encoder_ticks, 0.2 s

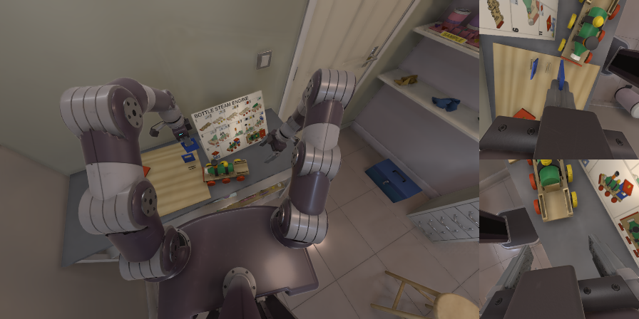R joints 22 50 -9 117 -137 -42 32, 426 -223 169, 2 49 -87, 100 -3 0, 94. L joints -5 26 13 92 8 49 -77, 484 127 267, -1 -10 -99, -97 -22 3, 4. Torso joints 796. Base. Camera 10 -13 837, 51 -10 -85, -19 -98 0
2294,2612,1946,3374,493,1568,2416,94,1988,2348,2199,3090,2139,2603,1169,4,796,0,0,2048

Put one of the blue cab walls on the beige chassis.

2294,2612,1946,3373,493,1568,2416,94,1923,2349,2193,3076,2174,2617,1186,0,796,0,0,2048
